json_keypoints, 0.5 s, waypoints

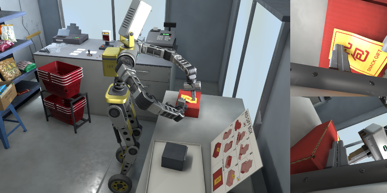R 434 -137 953, 16 99 0, 14 -2 99, 0. L 521 -109 949, 21 -9 -97, -96 16 -22, 0. Base. Camera 287 -1617 1801, -6 87 -49, 100 8 1
{"right": {"points": [415.5, -255.1, 952.8, 433.1, -136.4, 943.0, 435.9, -136.9, 962.8]}, "left": {"points": [495.4, -98.5, 1066.1, 511.3, -107.4, 947.1, 530.5, -110.5, 951.5]}, "base": [0.0, 0.0, 0.000]}

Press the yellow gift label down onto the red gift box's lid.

{"right": {"points": [417.4, -256.7, 958.1, 433.1, -137.7, 941.9, 437.6, -138.5, 974.6]}, "left": {"points": [495.4, -98.5, 1061.1, 511.3, -107.4, 942.0, 530.5, -110.5, 946.5]}}
